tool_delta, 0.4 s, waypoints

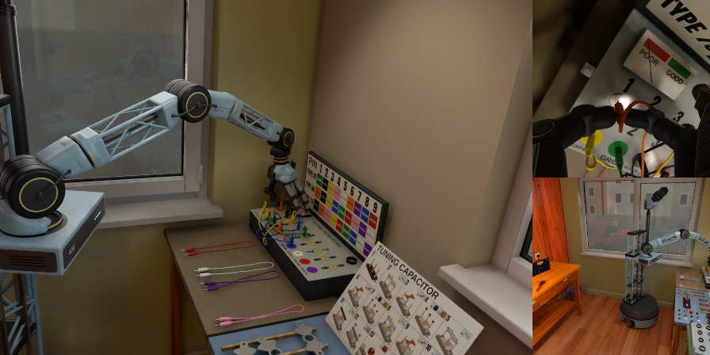R 124 755 1714, 12 99 -1, 80 -10 -59, 6, tips 0 -18 158, 30 98 176, 0 12 159, -30 96 176. Base. Camera 1631, 3 35 94, 100 -8 0

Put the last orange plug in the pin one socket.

R499500505500500500494t500514493i500500500m500480488r500499501 B500500500
